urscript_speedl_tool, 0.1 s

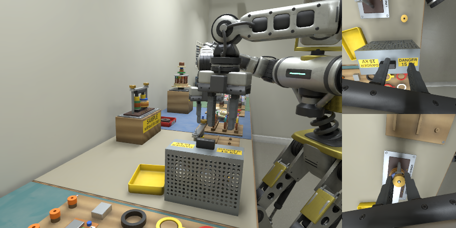R 125 203 813, 0 100 0, 100 0 6, 24. L 123 137 520, 0 100 0, 83 0 -55, 38. Base. Camera 335, 0 22 98, 100 -2 0

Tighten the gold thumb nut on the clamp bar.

speedl(in_tool([0.000, 0.000, 0.000, 0.00, 0.00, 0.00]), a=5) # right
rq_move(255) # right
speedl(in_tool([0.000, 0.000, 0.000, 0.00, 0.00, 0.00]), a=5) # left
rq_move(166) # left
set_base([0.000, 0.000, 0.00])
